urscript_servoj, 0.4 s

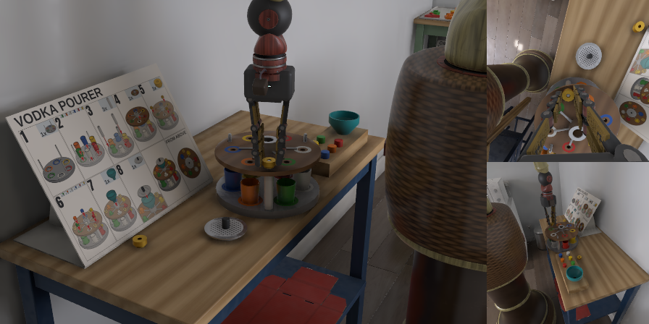R joints -16 13 49 105 0 14 97, 416 114 960, -1 0 -100, 98 18 -1, 26. Torso joints 414. Camera 37 1176 1448, 35 -84 -41, -93 -38 -1
servoj([-0.2872, 0.2202, 0.8609, 1.8297, -0.0060, 0.2377, 1.6848])
rq_move(206)
set_torso([0.414])

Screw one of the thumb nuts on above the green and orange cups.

servoj([-0.2907, 0.2225, 0.8586, 1.8335, -0.0145, 0.2296, 2.6882])
rq_move(177)
